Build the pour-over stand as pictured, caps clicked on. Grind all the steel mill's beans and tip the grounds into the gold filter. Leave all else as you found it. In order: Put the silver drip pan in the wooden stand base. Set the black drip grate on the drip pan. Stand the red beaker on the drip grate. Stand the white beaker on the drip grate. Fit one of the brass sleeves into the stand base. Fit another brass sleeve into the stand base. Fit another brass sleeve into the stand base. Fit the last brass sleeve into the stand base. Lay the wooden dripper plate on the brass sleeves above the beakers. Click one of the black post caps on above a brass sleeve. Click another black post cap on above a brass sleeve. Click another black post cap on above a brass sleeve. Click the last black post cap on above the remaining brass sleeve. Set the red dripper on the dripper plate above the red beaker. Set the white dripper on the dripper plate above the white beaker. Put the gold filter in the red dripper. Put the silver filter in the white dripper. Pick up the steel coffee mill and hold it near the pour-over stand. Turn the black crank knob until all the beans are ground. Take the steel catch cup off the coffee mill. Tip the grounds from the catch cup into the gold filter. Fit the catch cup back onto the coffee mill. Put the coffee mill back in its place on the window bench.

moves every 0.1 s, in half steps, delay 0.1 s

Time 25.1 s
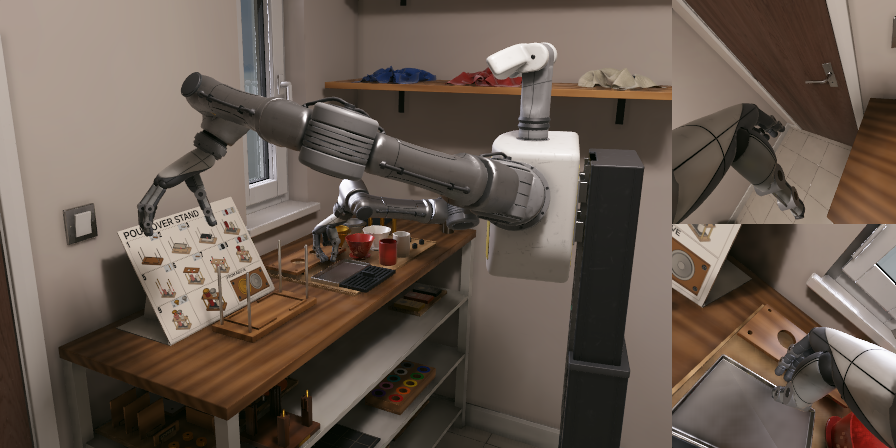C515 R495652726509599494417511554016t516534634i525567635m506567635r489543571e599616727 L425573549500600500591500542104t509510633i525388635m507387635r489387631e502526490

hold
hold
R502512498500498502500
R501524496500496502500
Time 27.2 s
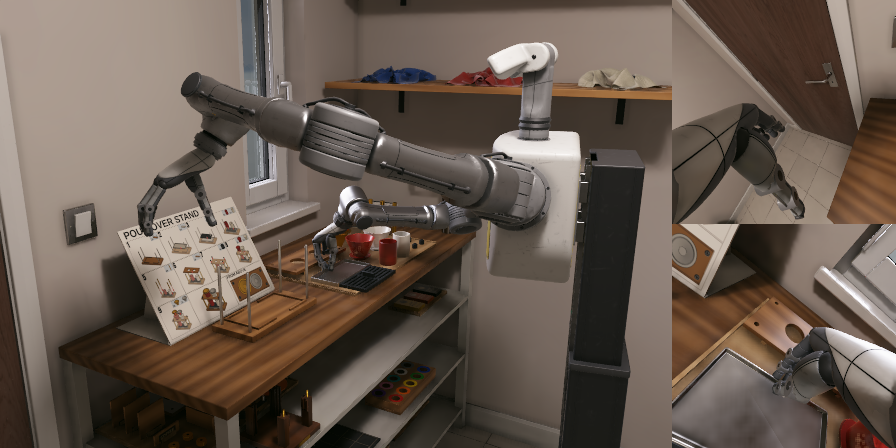C515 R494659726509599494416511553000t517543634i525558635m506558635r489544571e600619725 L424574549500600500591500542104t509510633i525388635m507387635r489387631e502526490

Rt507545471i495477488m498476485r500500497
Rt506544472r500500497
Rt506544472r500500497
Rt506543472r500500497
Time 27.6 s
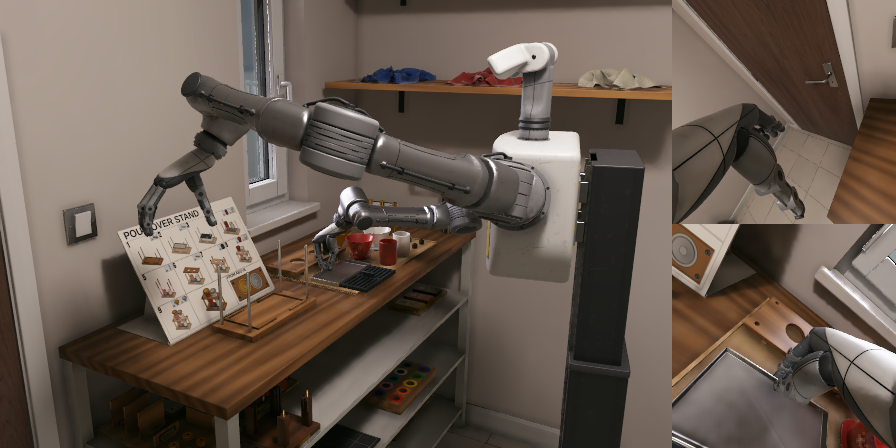C515 R494659726508599494416510553000t518545633i524557634m507557635r489544566e600619725 L425573549500600500591500542104t509510633i525388635m507387635r489387631e502526490

Rt506543472r500501497
Rt506543472r500501497
Rt506543472r500501497
R502500498t505543472r500501497
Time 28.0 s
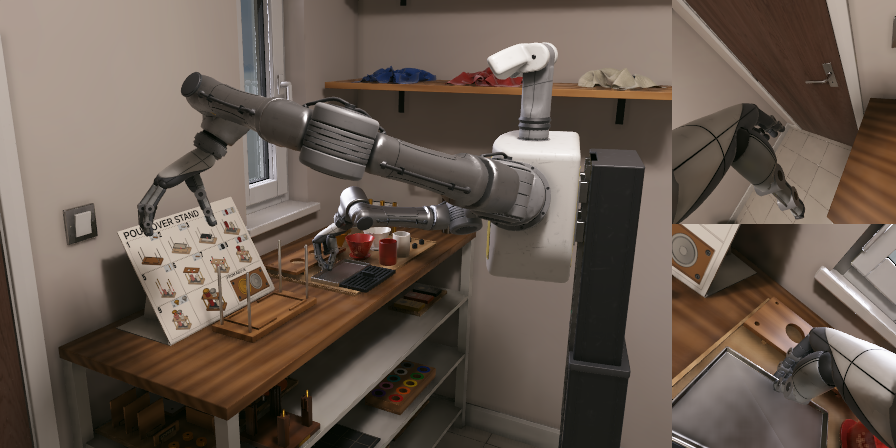C515 R494659726508599494416510553000t518545633i524557635m507557635r489545562e600619725 L425573549500600500591500542104t509510633i525388635m507387635r489387631e502526490

R502482498t505543472
R502458498t505543472r500501499e490478512
R501426496500498500500t505543473
R495406491t505543473
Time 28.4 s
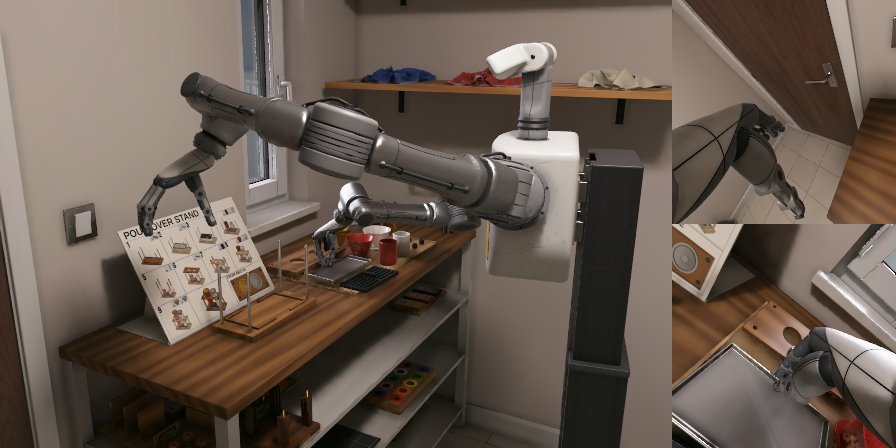C515 R494654725509599494416510553000t518545633i524558635m507556634r489546560e600617726 L424574549501600500591500542104t509510633i525388635m507387635r489387631e502526490

R485396479500492500500t505543473i496477488m498479486r500501500
R475396469500488498500t505543473
R463402455500484498500t505543473
R453408445500480500500t505543473
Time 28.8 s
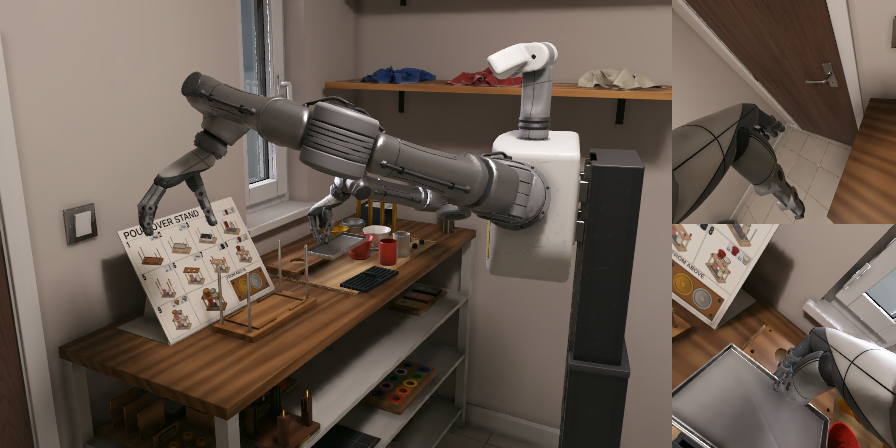C515 R489631719509599496412510546000t518545633i525558635m506556634r489547560e590607729 L425573549500600500591500542104t509510633i525388635m507387635r489387631e502526490

R446418438500476500500t505543473
R443426433498476500500t504543473
R438436428498478500500t504543473
R436444428500480500500t504543473
